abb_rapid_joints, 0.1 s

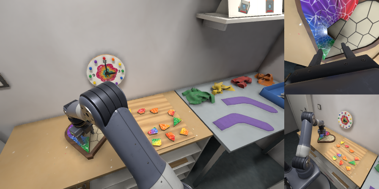R joints -31 50 70 0 60 -9, 516 280 66, -1 0 -100, 65 -76 0, 64. Torso joints 472. Base. Camera 22 126 709, 73 -26 -63, -34 -94 0
MoveAbsJ [-31.4,50.1,70.0,0.2,60.5,-9.2], vmax, fine, tool0;
g_MoveTo 64.1;
Set_torso [472.3];
Set_base [0.0,0.0,0.0];

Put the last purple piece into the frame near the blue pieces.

MoveAbsJ [-27.1,45.7,77.6,0.0,57.4,-22.3], vmax, fine, tool0;
g_MoveTo 57.8;
Set_base [0.0,-0.1,0.0];
